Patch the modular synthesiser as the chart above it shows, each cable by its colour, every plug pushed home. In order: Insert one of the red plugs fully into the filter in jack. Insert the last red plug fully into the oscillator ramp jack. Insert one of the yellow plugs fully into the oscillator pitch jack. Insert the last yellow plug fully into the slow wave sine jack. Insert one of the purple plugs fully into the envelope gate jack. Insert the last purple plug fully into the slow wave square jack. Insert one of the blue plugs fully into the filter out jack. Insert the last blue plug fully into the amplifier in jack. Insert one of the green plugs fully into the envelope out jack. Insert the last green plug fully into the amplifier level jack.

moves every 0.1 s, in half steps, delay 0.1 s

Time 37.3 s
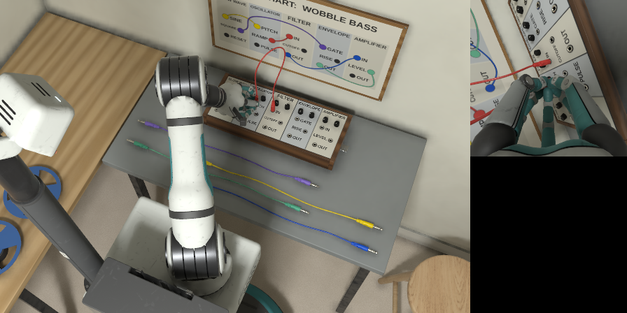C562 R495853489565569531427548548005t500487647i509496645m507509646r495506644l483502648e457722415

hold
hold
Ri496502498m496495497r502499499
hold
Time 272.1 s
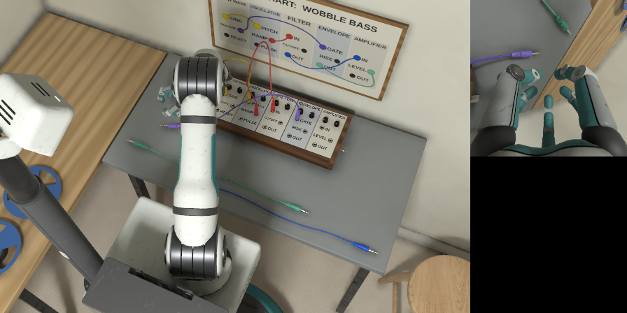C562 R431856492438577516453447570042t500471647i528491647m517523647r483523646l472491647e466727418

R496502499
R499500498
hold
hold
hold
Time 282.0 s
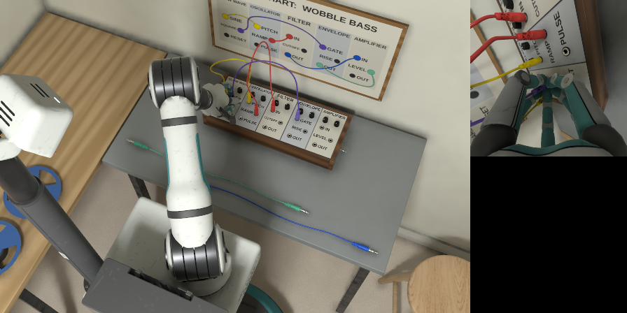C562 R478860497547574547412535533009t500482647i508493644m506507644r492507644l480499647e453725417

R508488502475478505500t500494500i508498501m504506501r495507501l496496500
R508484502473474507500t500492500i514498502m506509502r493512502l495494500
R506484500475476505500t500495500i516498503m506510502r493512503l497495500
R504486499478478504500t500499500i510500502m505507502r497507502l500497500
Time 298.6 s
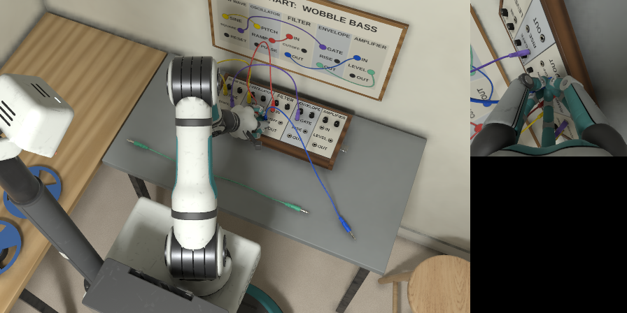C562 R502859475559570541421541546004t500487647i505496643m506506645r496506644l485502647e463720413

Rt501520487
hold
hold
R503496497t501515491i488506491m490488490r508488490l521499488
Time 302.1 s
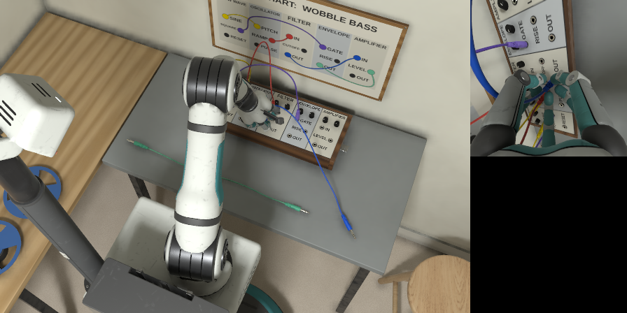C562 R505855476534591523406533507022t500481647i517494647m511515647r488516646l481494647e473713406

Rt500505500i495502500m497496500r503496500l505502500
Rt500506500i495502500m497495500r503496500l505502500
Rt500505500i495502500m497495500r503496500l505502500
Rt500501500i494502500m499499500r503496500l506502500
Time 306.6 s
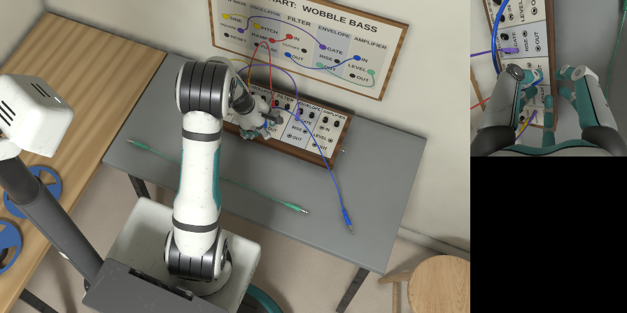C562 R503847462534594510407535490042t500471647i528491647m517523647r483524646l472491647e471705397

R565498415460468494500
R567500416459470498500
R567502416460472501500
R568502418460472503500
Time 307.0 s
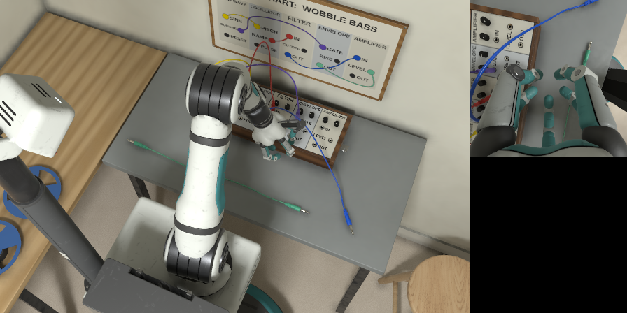C562 R517847443537593491414530458042t500471647i527491647m517523647r483524646l472491647e477704394

R570502419460474507500
R570502419461476511500
R571504417461478513500
R569508416462478516500
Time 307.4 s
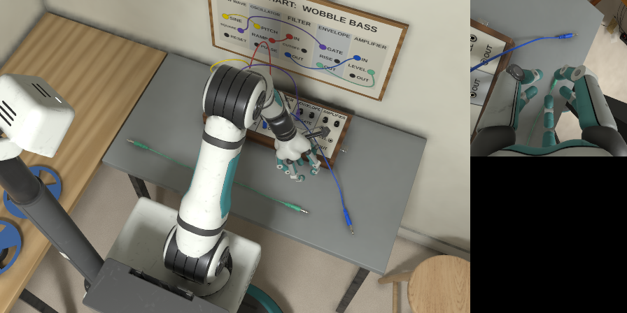C562 R532847425535589472424510436042t500471647i527491647m517523647r483524646l472491647e485705393

R570510419465480521500
R568514420465482525500
R565520423469482526500
R552526438474484524500
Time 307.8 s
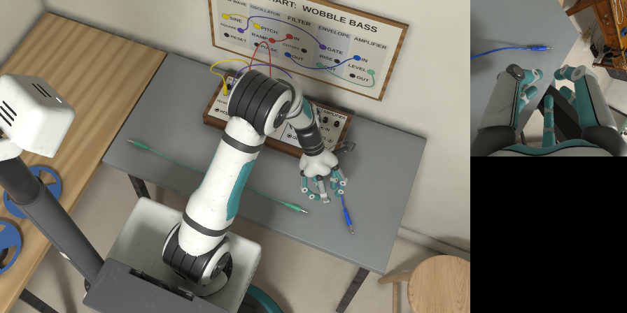C562 R546849407527584453435479427042t500471647i527491647m517523647r483524646l472491647e497710392

R536530455479488521500
R521522473488494513500
R510512486494496505500
R504502495498498501500
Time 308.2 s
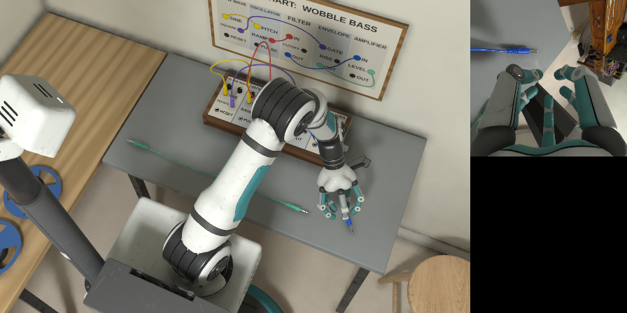C562 R555855396518580442446459427042t500471647i527491647m517523647r483524646l472491647e507718393

R499500498
hold
hold
hold
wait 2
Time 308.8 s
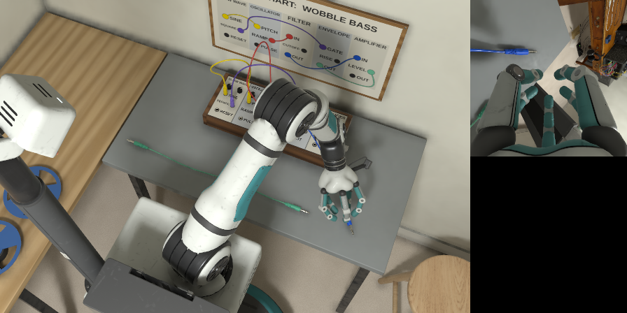C562 R555856396518579441447457427042t500471647i527491647m517523647r483524646l472491647e508719394

R498500499
hold
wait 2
R513514506500504500500
R525532514500510500500
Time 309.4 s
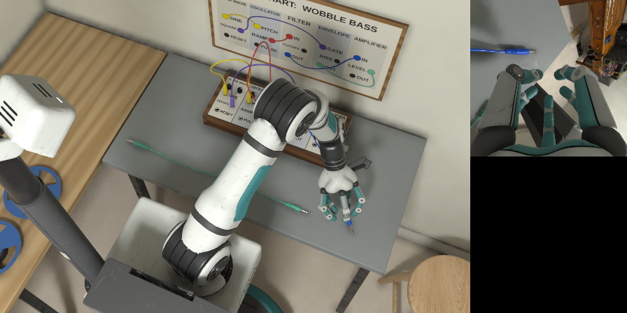C562 R555856396518579441447457427042t500471647i527491647m517523647r483524646l472491647e508719394

R533556516500512500500
R531572515500514500500
R521568508
R508552502
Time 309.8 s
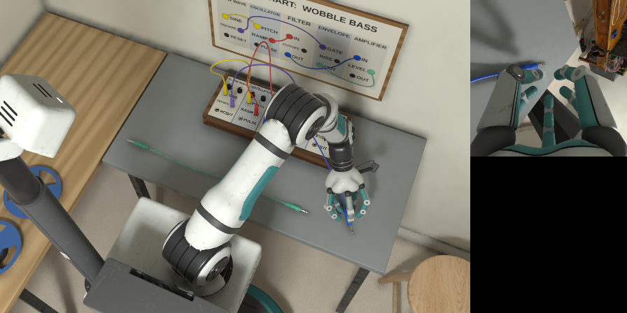C562 R561867400512579440441457432042t500471647i527491647m517523647r483524646l472491647e515731399

R498532499
R498516499
R498506499
hold
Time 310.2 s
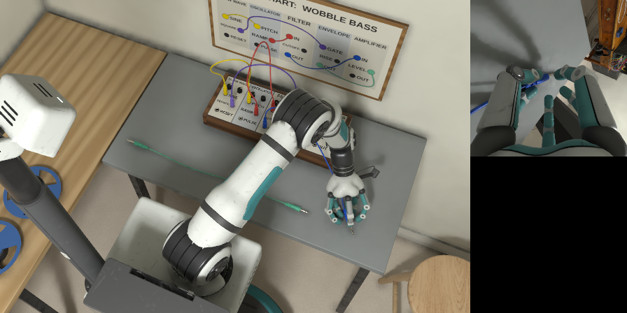C562 R562875400512579439440457432042t500471647i527491647m517523647r483524646l472491647e518738401

hold
R501498498
Rt500502500i498501500m499499500r501499500l502501500
R501504498t500505500i495502500m497496500r503496500l505502500
R498510499t500509500i492503500m495493500r505493500l508503500
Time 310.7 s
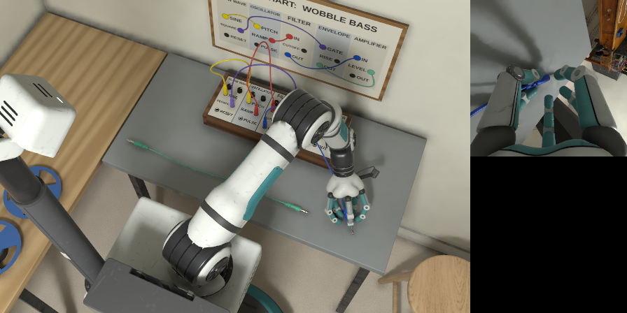C562 R562876400512579440440457432041t500472647i527491647m517523647r483523646l473491647e518738401

R498510499t500510500i490503500m494491500r506491500l510504500
R498506499t500511500i489503500m493490500r507490500l511504500
R498504499t500498500i489503500m493491500r507490500l499498500
Rt500506496i493502495m496494495r504494495l509499495
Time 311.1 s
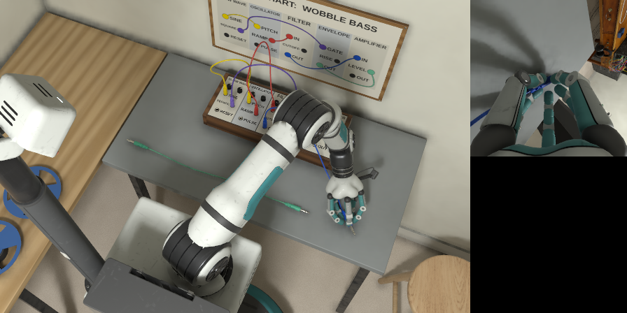C562 R562878400512579440440457432020t500481648i516495647m510514647r490514647l481498648e518740401

R501502498t500512492i487505489m492489489r508489489l518500488
Rt500519489i482506484m489485484r510486484l525503484
Rt500514492i489505491m493490491r507491491l519499489
Rt500511494m494493494r506494495l519496491
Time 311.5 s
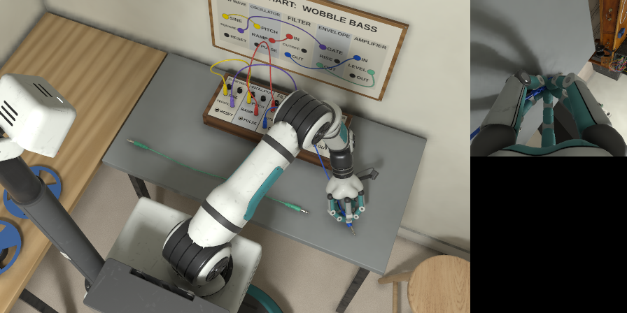C562 R562878400512579440440457432006t500484645i507496641m505507641r494506641l483501644e518740402

Rm494493494l520495491
R498496499t500511493m494492493r507493494l520494490
R499488498
R499478496
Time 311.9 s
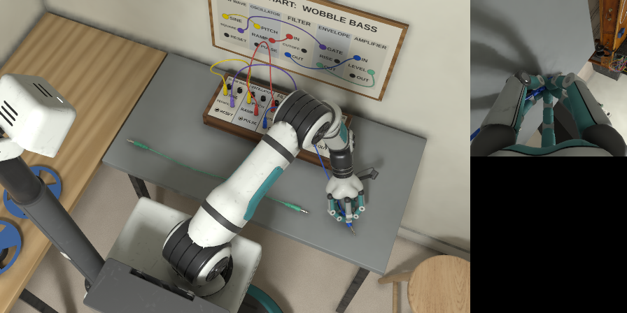C562 R562878400512579440440457432006t500484645i507495641m505507641r494506641l483500644e518740402

R499466496t500512493l521493489
R499456498
R500446500
R500442500
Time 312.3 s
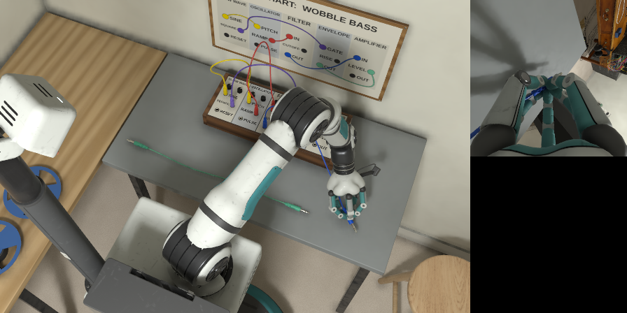C562 R562870400512579440440457432006t500484645i507495641m505507641r494506641l483500644e517735400

R499452498l521492489
R499466498
hold
R501494498
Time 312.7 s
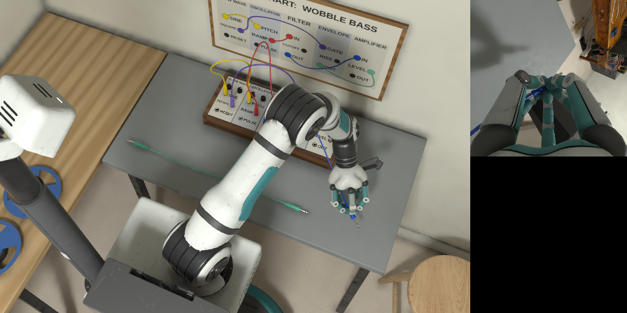C562 R562861400512579440440457432006t500484645i507495641m505507641r494506641l483500644e514728397

hold
Rt499513492l522491489
R498496499
R494486505506498493500
R493472510515496486500
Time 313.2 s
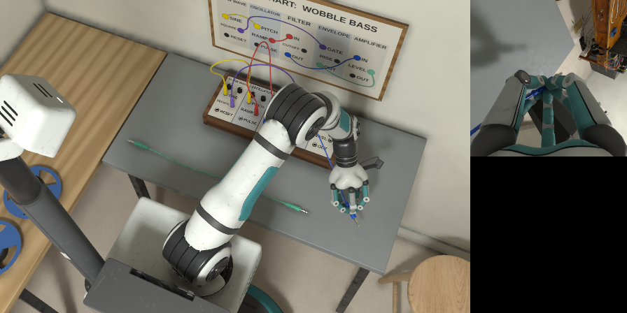C562 R562861400513579440440458432006t500484645i507495641m505507641r494506641l483500644e513727397

R491456522525492478500
R487448536537488473500t499514492l522490489
R483452551545488474500
R482462561548490479500
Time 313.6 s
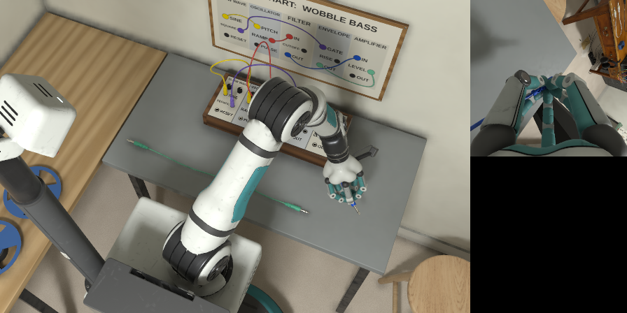C562 R560852407530586460440484421006t500484645i507495641m505507641r494506641l483500644e505715391

R486474569550492486500
R486482575553492491500t499514491i490506492m493491493r507492493l523490488
R485486577554496499500t499515490i489506491m492490492r508492492l524490487
R485488577557498506500t499515491
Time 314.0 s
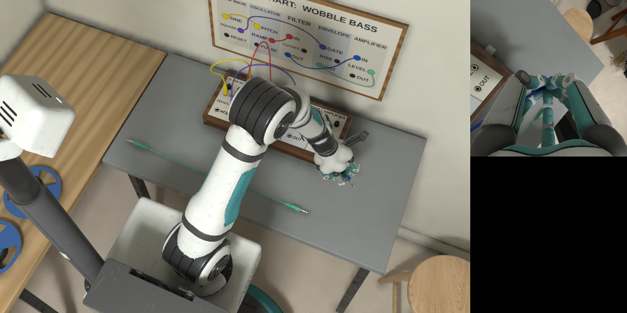C562 R557847424541591496445521419006t500484645i507495641m505506641r494506641l483499644e496705385

R489490578555498512500t499514491
R490492574551498517500
R495494559539498516500
R497498539525498516500
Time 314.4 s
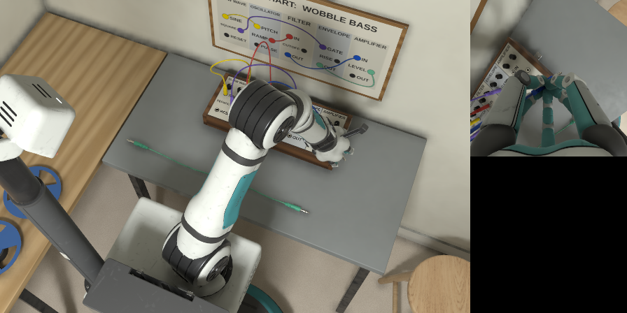C562 R555845442532589531442545432005t500484645i507495640m505506641r494505640l483499644e496703382

R495500530518498516500
R495498530516500515500t499515491m493491492l524489487
R497498539520500516500
R494500555528496525500
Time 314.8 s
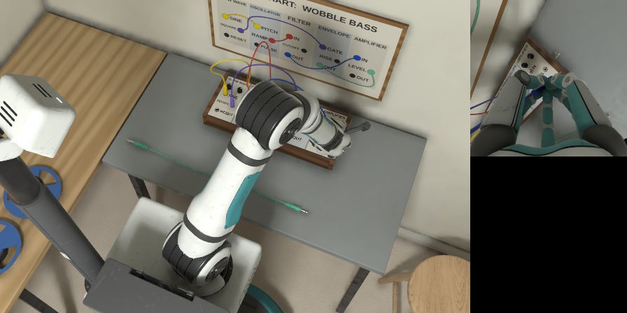C562 R553845450522587544438548438005t500484645i507495640m505506641r494505640l483499645e499705382

R494502569533494535500
R495510574530492540500
R497518566523492540500
R498526548517492534500
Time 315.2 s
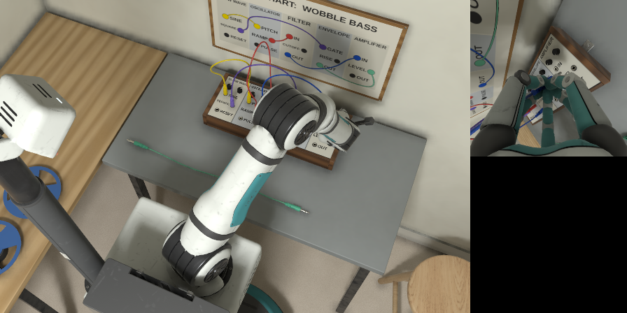C562 R551847466498578562429543445005t500484645i507494640m505506640r494505640l483499645e507713386

R500528529511494526500
R500520515506496516500
R498508506504498507500
R499500502
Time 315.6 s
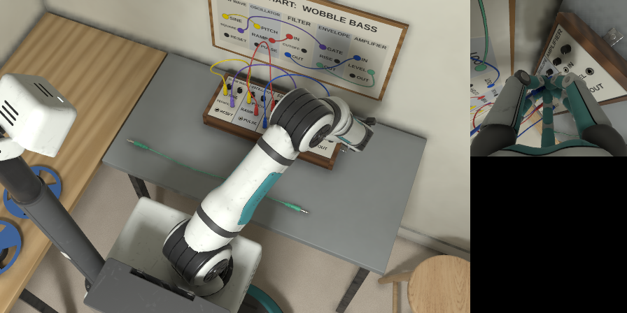C562 R551852472483572567424534444005t500484645i507494640m505506640r494505640l483499645e515723391

R500500500
R500500500500500500500
hold
R499498498
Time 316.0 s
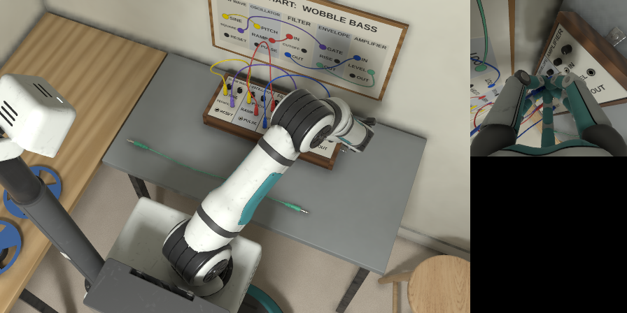C562 R551853472482572567424533444005t500484645i507494640m505506640r494505640l483499645e516724391

hold
hold
R499504498
R499508496498502501500
R499510496
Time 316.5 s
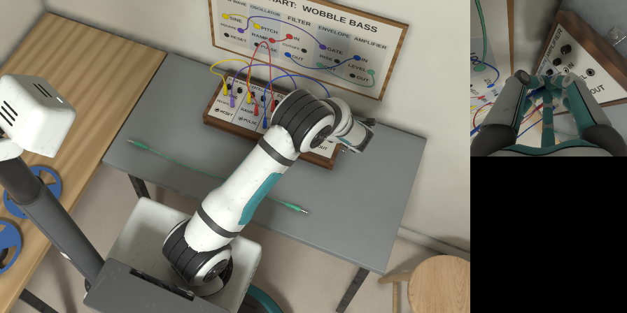C562 R550853472482572567424533444005t500484645i507494640m505506640r494505640l483499645e516725391

R499508498
R498510499
R498510499
R498508499
